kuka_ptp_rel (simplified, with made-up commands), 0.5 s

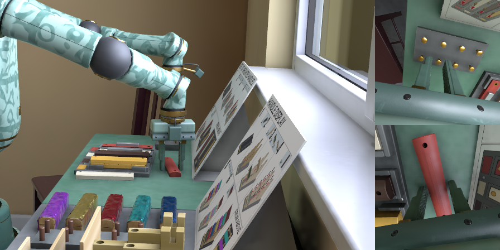R joints 78 19 -95 70 100 -86 -10, 544 -111 13, 0 0 -100, 100 -3 0, 39. L joints 75 25 -71 64 101 -107 57, 599 200 88, 0 0 -100, -23 -97 0, 21. Torso joints 294. Camera 235 -1672 460, 21 95 -21, 98 -21 4

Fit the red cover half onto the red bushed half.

R: PTP_REL {A1 1.02, A2 0.54, A3 0.20, A4 1.39, A5 1.09, A6 -1.29, A7 1.24}
R: GRIP(0.0)
